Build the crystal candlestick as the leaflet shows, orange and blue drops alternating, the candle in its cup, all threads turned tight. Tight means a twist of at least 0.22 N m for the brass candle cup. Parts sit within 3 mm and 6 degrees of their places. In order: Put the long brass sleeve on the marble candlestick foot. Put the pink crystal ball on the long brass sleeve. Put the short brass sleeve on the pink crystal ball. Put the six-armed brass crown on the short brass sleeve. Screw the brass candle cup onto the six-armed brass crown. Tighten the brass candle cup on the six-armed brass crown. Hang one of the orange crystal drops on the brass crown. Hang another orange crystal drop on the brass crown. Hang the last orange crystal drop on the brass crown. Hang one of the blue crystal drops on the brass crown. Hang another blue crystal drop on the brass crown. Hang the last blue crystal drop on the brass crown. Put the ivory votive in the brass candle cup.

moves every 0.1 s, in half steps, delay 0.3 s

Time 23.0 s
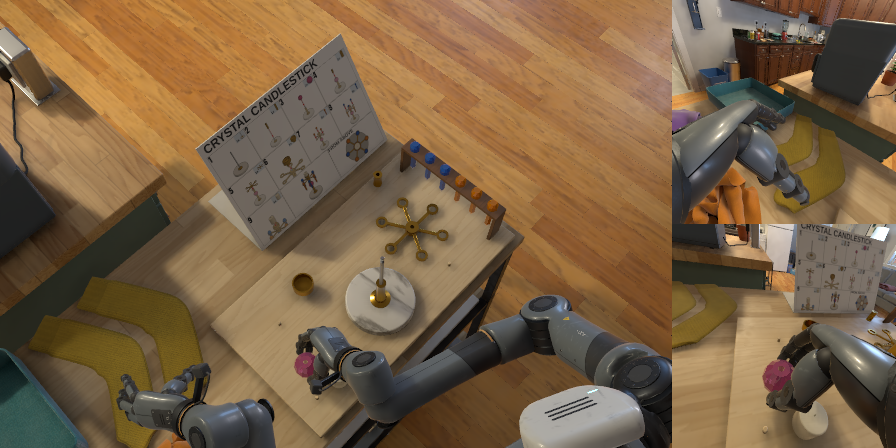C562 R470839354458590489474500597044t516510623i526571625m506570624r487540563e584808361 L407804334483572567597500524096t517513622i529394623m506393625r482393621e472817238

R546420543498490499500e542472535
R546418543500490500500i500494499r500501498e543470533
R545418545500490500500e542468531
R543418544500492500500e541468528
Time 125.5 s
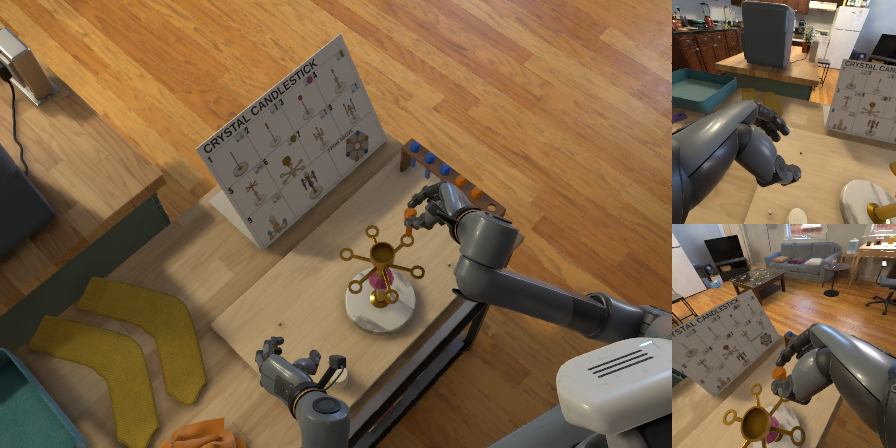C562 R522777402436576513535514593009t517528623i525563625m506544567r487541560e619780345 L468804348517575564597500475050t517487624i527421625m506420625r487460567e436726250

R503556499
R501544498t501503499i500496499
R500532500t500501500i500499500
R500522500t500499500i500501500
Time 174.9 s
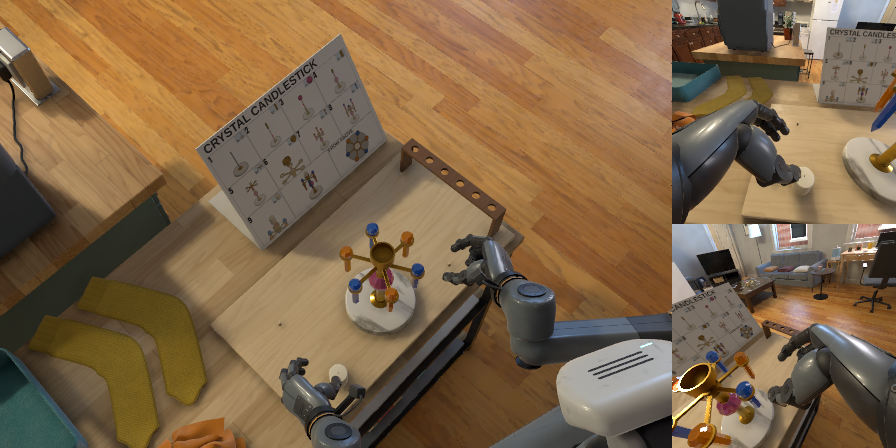C562 R544798388436574521537505593026t517517624i526576625m506544575r487540567e653761342 L479828342525579556591500459051t517487624i527420625m506419625r487460567e444748242

R508510507503496499500 L506512496
hold
R500500500500500500500
hold
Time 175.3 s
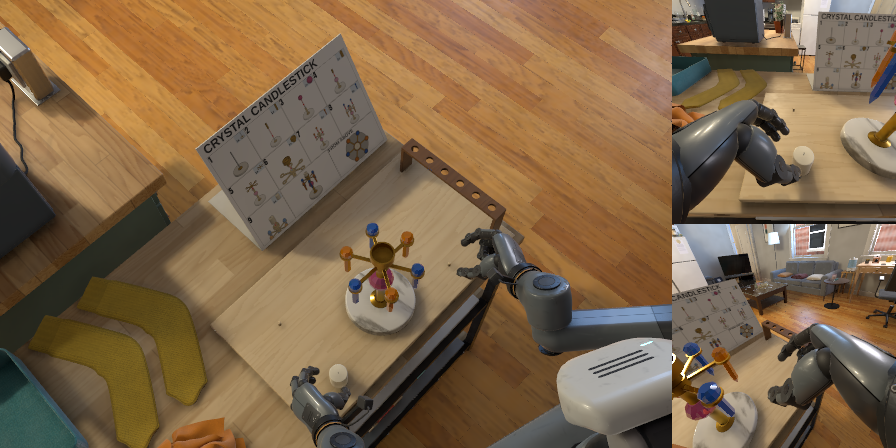C562 R548803393437575519529500596026t517517624i526576625m506544575r487540567e658756342 L482834341527579555589500455051t517487624i527420625m506419625r487460567e448753239

hold
L502510511e510518502
L508522524500502500500e525536503
L512530530e532546506
L511532528t500497500i500503500m500503500e534546506
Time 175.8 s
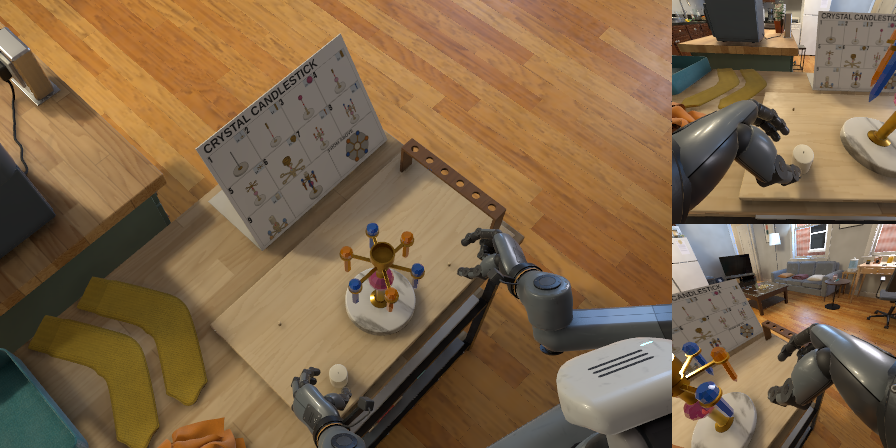C562 R548804393437575519529500596026t517517624i526576625m506544575r487540567e658756342 L482834341527579555590500455051t517487624i527420625m506419625r487460567e448753239

L511528523t500495500i500505500m500505500e530538505
L509522516t500495500m500505500e524528505
L504512508t500496500i500505500m500505500
Lt500496500i500505500m500505500
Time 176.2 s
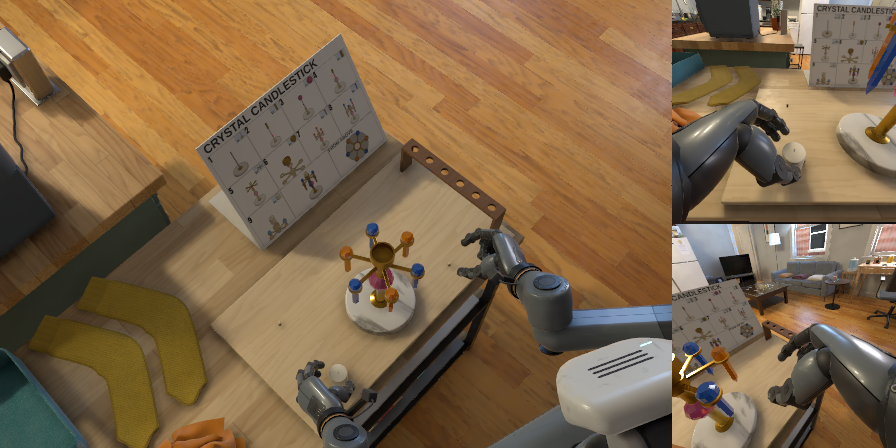C562 R548804393437575519529500596026t517517624i526576625m506544575r487540567e658756342 L484841347528579554589500455048t517486624i526421625m506421625r487460567e455764240

Lt500496500i500505500m500505500
Lt500496500i500505500m500505500
Lt500496500i500505500m500505500
Lt500499500i500501500m500501500
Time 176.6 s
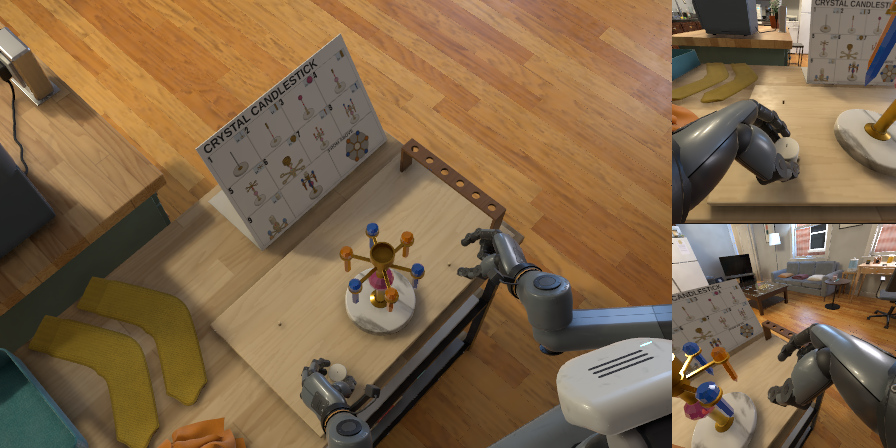C562 R548803393437575519529500596026t517517624i526576625m506544575r487540567e658756342 L485843349528579554589500455038t517481624i526427625m506427625r487460567e457766241

Lt500493499i500502500m500503499r500500499
Lt501487498i500505499m500505498r500500497
Lt501483496i499507498m500507497
Lr500500497
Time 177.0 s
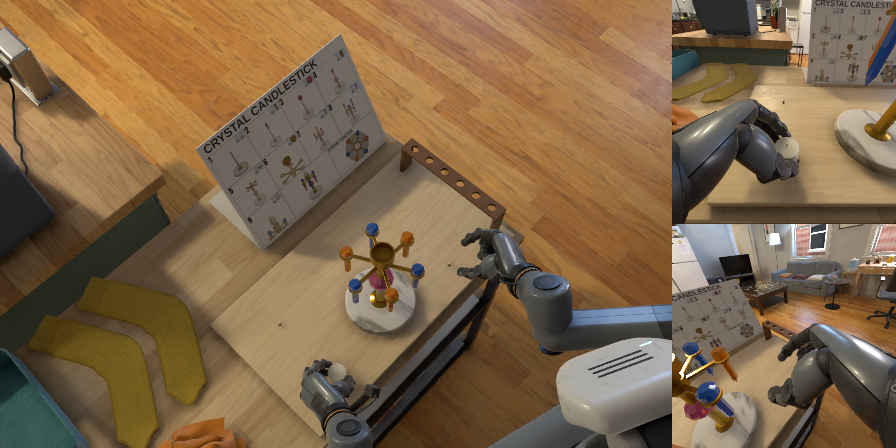C562 R548803393437575519529500596026t517517624i526576625m506544575r487540567e658756342 L485843349528579554589500455033t517480624i526430625m506430625r487460567e457766240

L500496500t501483496i499509498m500509497r500500497
L500482500r500500497
L500464500r500500497
L503450503
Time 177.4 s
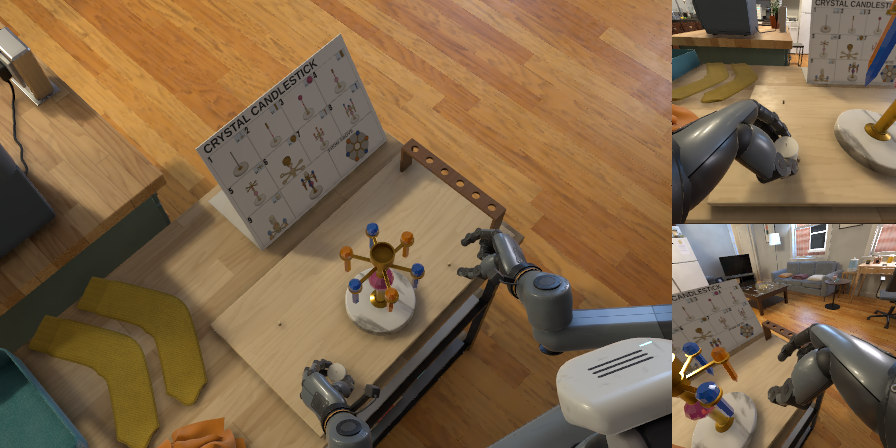C562 R548803393437575519529500596026t517517624i526576625m506544575r487540567e658756342 L485843349528579554589500455031t517477624i526431625m506430624r487460563e457766240

L504438508500502500500r500499497
L508422518500506500500e474472505
L511408528500508500500e469466514
L513400533500510500500r500499498e469466520
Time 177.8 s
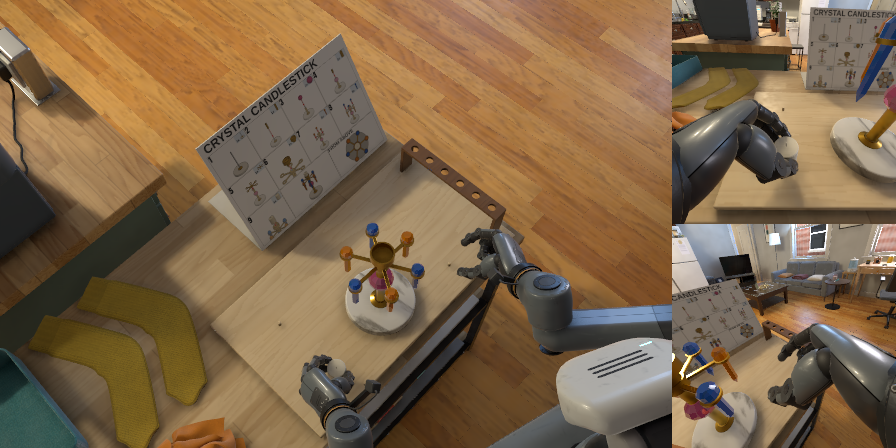C562 R548803393437575519529500596026t517517624i526576625m506544575r487540567e658756342 L485834349528579554589500455031t517478624i526431625m506430624r487459560e455763239

L515396533502510501500e470466523
L515396533502510501500e472468528
L515396535500510500500e472466530
L515396535500512500500e474466535
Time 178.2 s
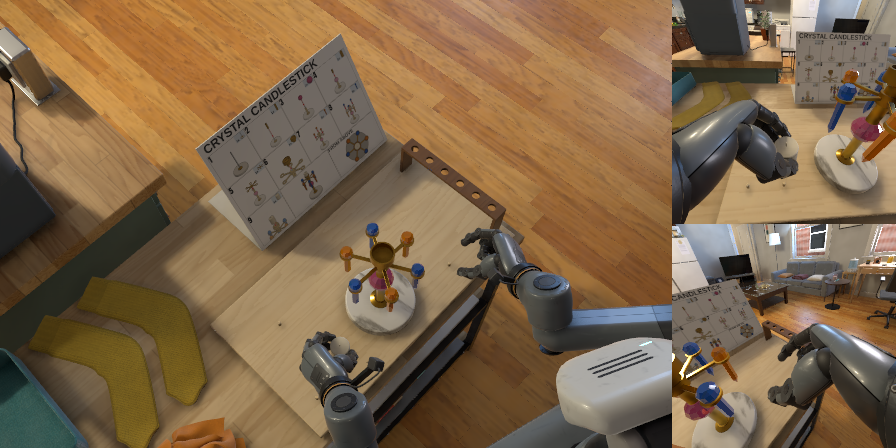C562 R548804393437575519529500596026t517517624i526576625m506544575r487540567e658756342 L487815355531579552586500449031t517478624i526431625m506430624r487458557e449757242

L516398538500512500500e478468541
L522410551500510500500e485482558
L529426566500510500500e492494578
L530454573500510500500
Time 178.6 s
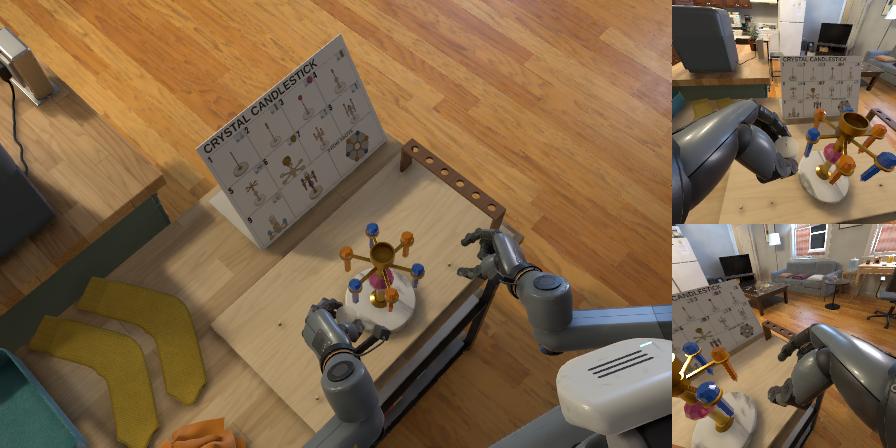C562 R548804393437575519529500596026t517517624i526576625m506544575r487540567e658756342 L491793362535579550582500443031t517478624i526431625m506430624r486458556e443750248

L529474571500508500500
L523488553502506501500
L515492533
L505496515
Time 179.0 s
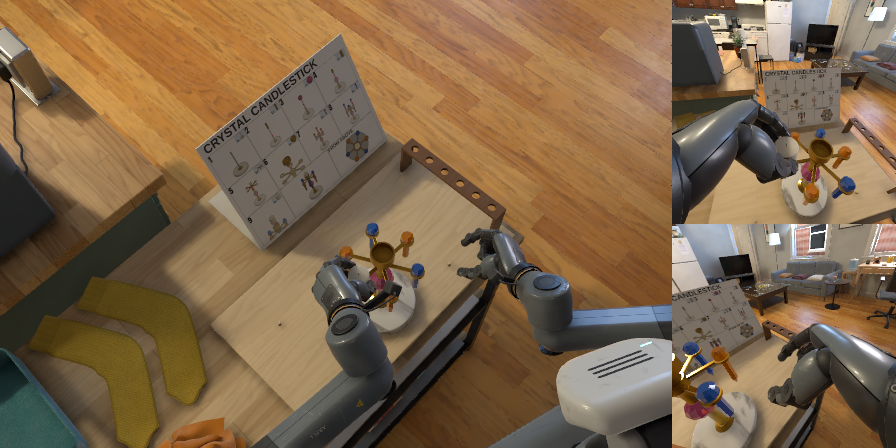C562 R548804393437575519529500596026t517517624i526576625m506544575r487540567e658756342 L498779377539579547577499436031t517478624i526431625m506430624r486458556e443749267

L501498503500500500500
hold
hold
hold
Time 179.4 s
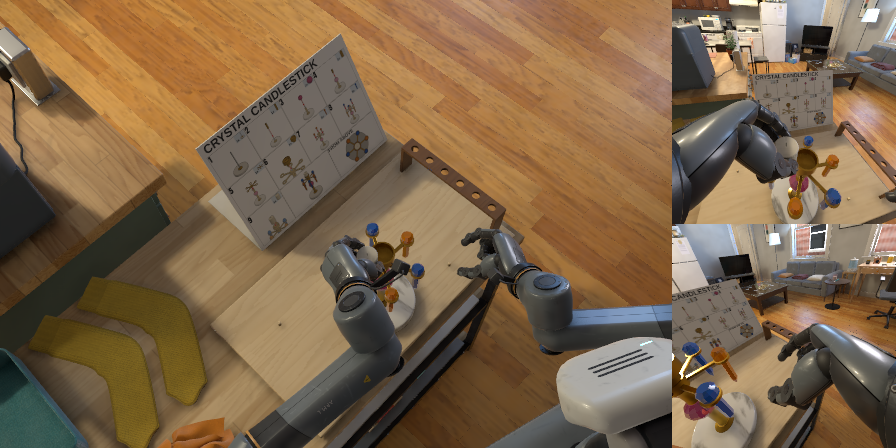C562 R548803393437575519529500596026t517517624i526576625m506544575r487540567e658756342 L500778382539579546576500435031t517478624i526431625m506430624r486458556e444750272

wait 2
L509502510
L518504521
L525504531499500502500e512506541
L528504534
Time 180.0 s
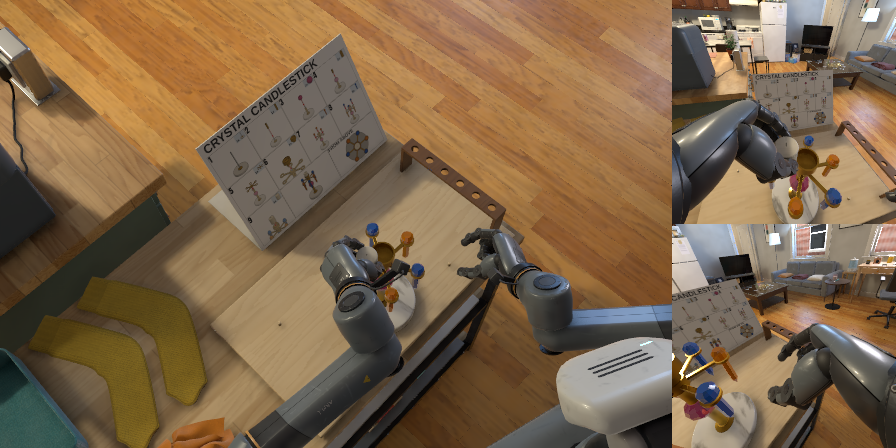C562 R548803393437575519529500596026t517517624i526576625m506544575r487540567e658756342 L500778382539579546576500435031t517478624i526431625m506430624r486458556e444750272

L524502528
L516502519
L507500509
hold
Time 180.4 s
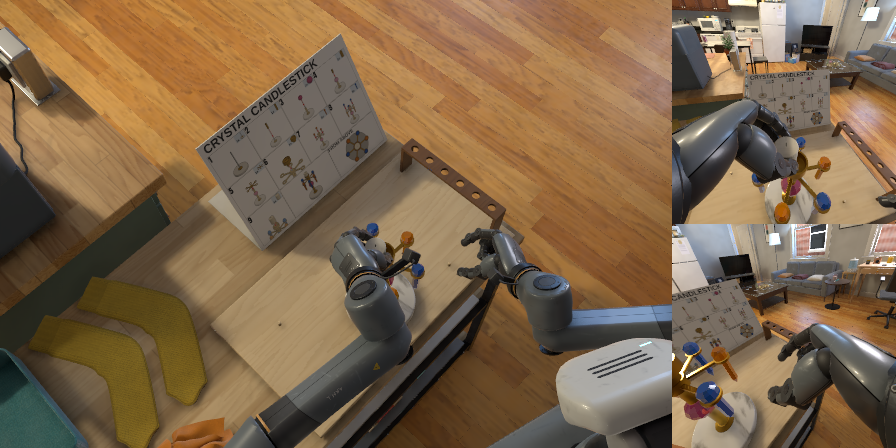C562 R548804393437575519529500596026t517517624i526576625m506544575r487540567e658756342 L505779388539580546576500435031t517478624i526431625m506430624r486458556e447751279

hold
L500500500
hold
L500504500
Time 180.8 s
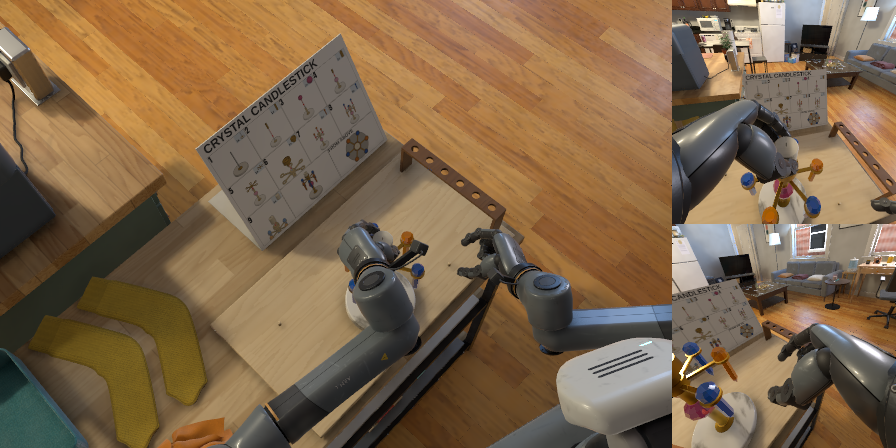C562 R548803393437575519529500596026t517517624i526576625m506544575r487540567e658756342 L507779390539580546576500435031t517478624i526431625m506430624r486458556e449752282

L500508500
L498510499
L498510499
L498510499
L500510500
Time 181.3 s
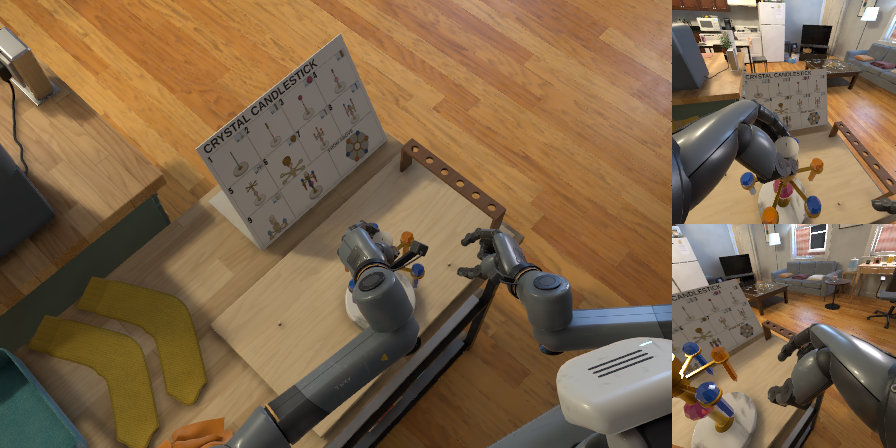C562 R548803393437575519529500596026t517517624i526576625m506544575r487540567e658756342 L507780390539580546576500435031t517478624i526431625m506430624r486458556e449753282

L500512500
L500510500
L500510500
L500508500
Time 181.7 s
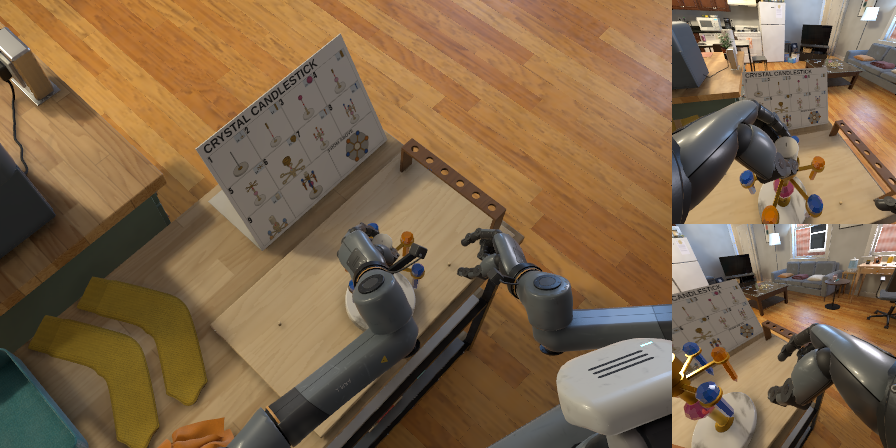C562 R549803393437575519529500596026t517517624i526576625m506544575r487540567e658756342 L507782390539580546576500435031t517478624i525431625m506431624r486458556e449754282

L500506500
hold
hold
hold
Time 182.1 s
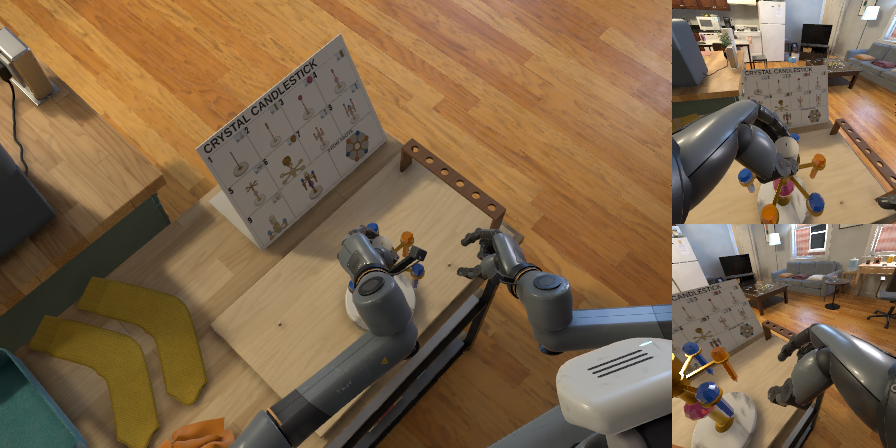C562 R548803393437575519529500596026t517517624i526576625m506544575r487540567e658756342 L507785390539580546576500435031t517478624i525431625m506431624r486458556e450755281

Lt501491499i500505499m500504499
Lt500499500i500501500m500501500
Lt500501500i500499500m500499500
Lt500501500i500498500m500498500
Lt500501500i500498500m500498500
Lt500502500i500497500m500497500
Lt500502500
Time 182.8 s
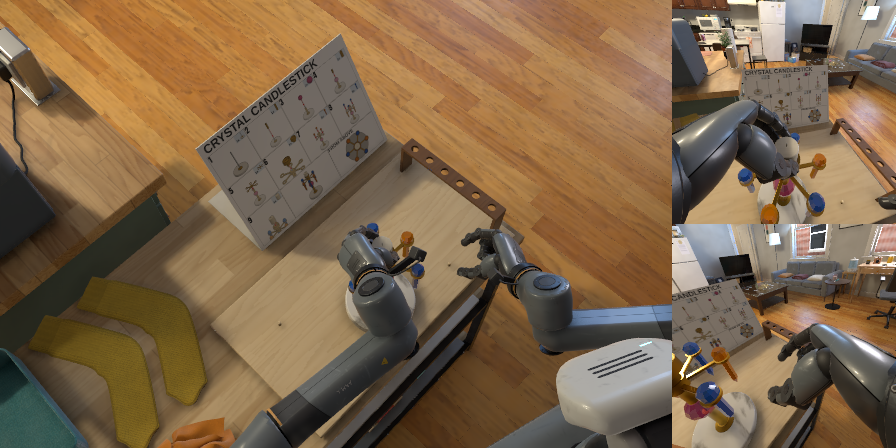C562 R548803393437575519529500596026t517517624i526576625m506544575r487540567e658756342 L507785390539580546576500435035t517480624i526429625m506429625r486458556e450755281

Li500498500r500500501
Lt500500499r500501505
Lt500499500r500501505
L496492494t500504500i500495500m500495500r500501505
L490478486t500507500i501492500m500492500r500501505e486482491
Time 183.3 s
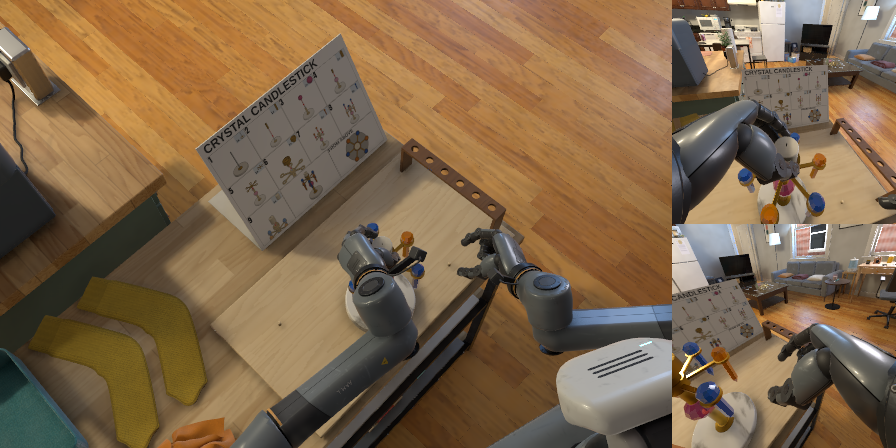C562 R548803393437575519529500596026t517517624i526576625m506544575r487540567e658756342 L507785390539580546576500435039t517482624i526427625m506426625r487458557e450755281

L481460476r500501505
L473444464
L459446449
L446462433e462456420
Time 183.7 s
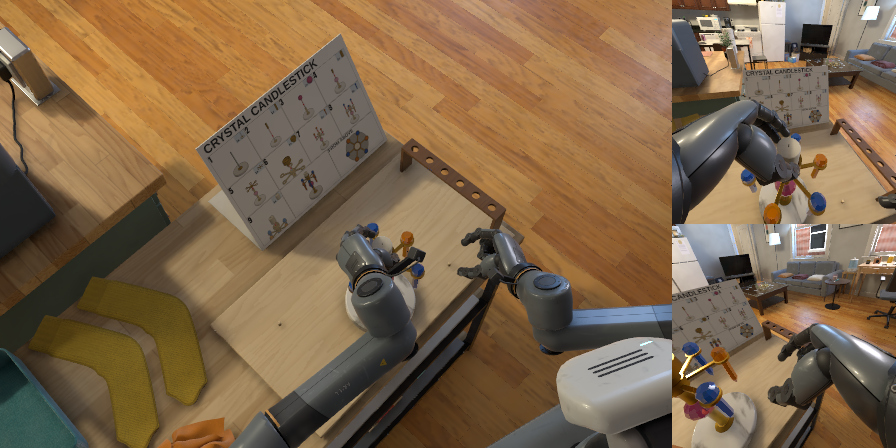C562 R548803393437575519529500596026t517517624i526576625m506544575r487540567e658756342 L506783389539580546576500435046t517485624i526422625m506422625r487459563e448753280

L438478421e465446399
L434486418e473438388
L447490431e484440405
L467494458
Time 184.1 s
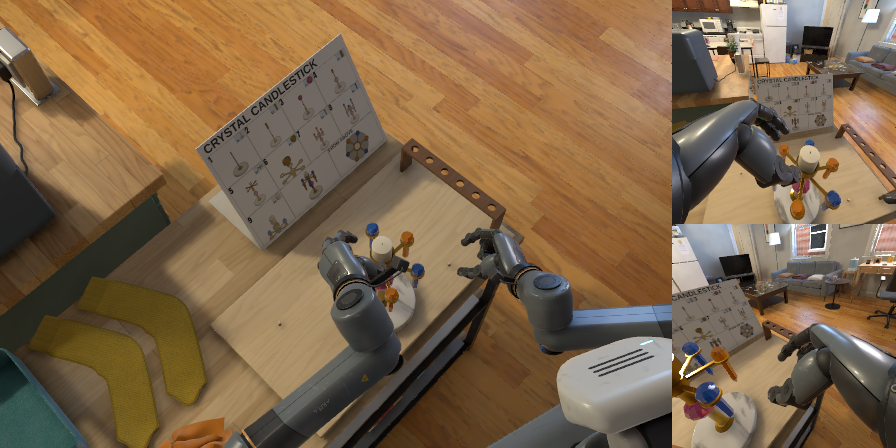C562 R548804393437575519529500596026t517517624i526576625m506544575r487540567e658756342 L497773379539580546576501435053t517488623i527419625m506418625r487460566e441746269

L486496480e502490467
L492498488500502500500e514528469
L496498488e533576468
L502492490504504501500e572642472
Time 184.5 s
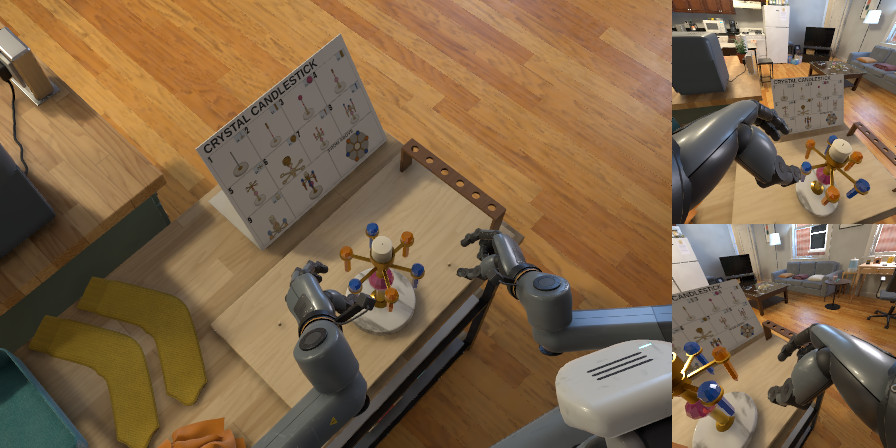C562 R548803392437575519529500596026t517517624i526576625m506544575r487540567e658756342 L486770365539580547576501435054t517488623i527419625m506418625r487460566e437734249

L487494484501500503500e621686473
L474498478e656678483
L476498478e669644505
L486500486e622588516
